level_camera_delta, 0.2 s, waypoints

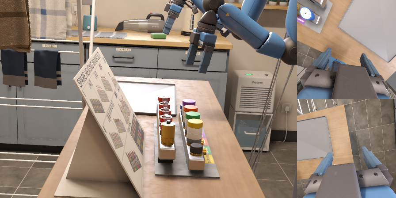R 93 245 2092, -34 94 1, 2 0 100, 94. L 184 305 1585, -19 98 2, -35 -8 93, 94. Base. Camera 1338, 1 27 96, 100 -5 0

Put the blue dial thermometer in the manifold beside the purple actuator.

done
